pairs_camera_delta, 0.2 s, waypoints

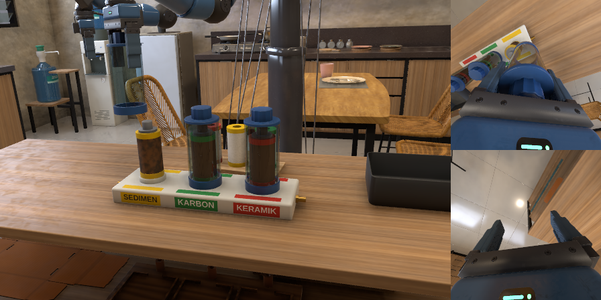R -497 -352 1454, 4 95 32, 39 28 -88, 94. L -228 -201 905, 3 96 27, -61 -20 77, 78. Base. Camera 409, -4 -95 -32

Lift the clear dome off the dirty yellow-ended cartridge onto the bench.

R: position x=+0 y=+0 z=+0 | L: position x=-29 y=+20 z=+38 rotation rx=+0.3 ry=+0.5 rz=+0.1 grip=-10 | base forward=+0 left=+0 turn_left=+0.0
